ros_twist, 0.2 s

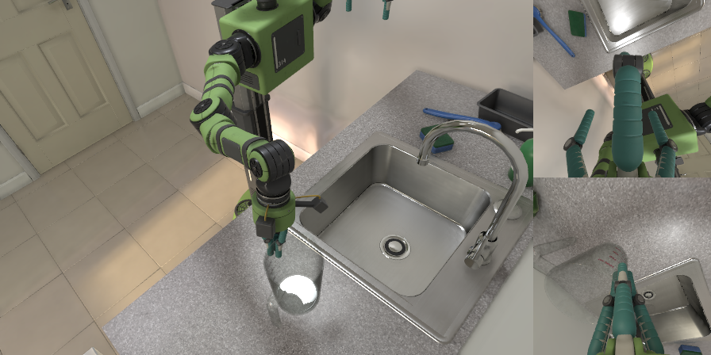R 536 -562 1079, 5 -17 -98, -99 9 -7, 6. L 413 -9 1347, 0 0 -100, 0 -100 0, 102. Camera 866 -848 1757, -52 46 -72, 74 66 -11

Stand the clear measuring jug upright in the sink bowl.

right_twist: {linear: {x: -0.001, y: 0.019, z: 0.001}, angular: {x: 0.00, y: 0.00, z: 0.00}}
right_gripper: {position: 0.000}
left_twist: {linear: {x: 0.000, y: 0.000, z: 0.000}, angular: {x: 0.00, y: 0.00, z: 0.00}}
left_gripper: {position: 0.102}
